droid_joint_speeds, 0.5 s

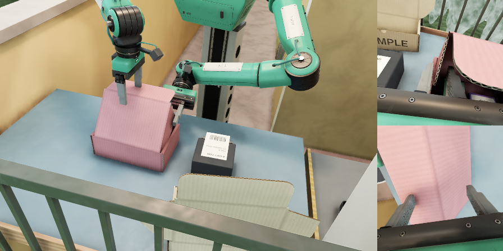R joints 103 8 -115 73 109 -73 -41, 664 5 991, 0 -1 -100, 98 18 0, 92. L joints 64 30 -100 110 -12 -93 107, 633 121 910, 94 20 -29, 22 -97 4, 24. Torso joints 667. Base. Camera 1261 472 1461, -71 -32 -62, -45 89 6

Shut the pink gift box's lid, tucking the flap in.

[0.00, 0.00, 0.00, 0.00, 0.00, 0.00, 0.00, 0.17, 0.07, 0.19, 0.04, 0.40, 0.31, -0.04, -0.20, 0.78, -0.002, 0.000, 0.000, 0.000]
